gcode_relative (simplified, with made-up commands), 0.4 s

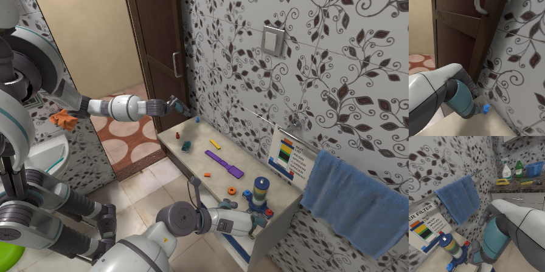R 658 -332 968, 55 53 -64, 70 -72 1, 29, tips 24 24 134, 24 92 136, 8 54 93. L 625 429 841, 72 -2 -69, -3 -100 0, 11, tips 21 -36 153, 24 -80 154, 8 -54 93. Base. Camera 454 -675 1616, 18 73 -66, 96 -26 -3

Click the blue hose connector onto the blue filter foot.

T1 G91 G1 X0.0 Y0.0 Z0.0 A0.0 B0.0 C0.0 S28.7
T2 G91 G1 X15.8 Y-2.8 Z-14.2 A0.0 B0.0 C0.0 S11.3
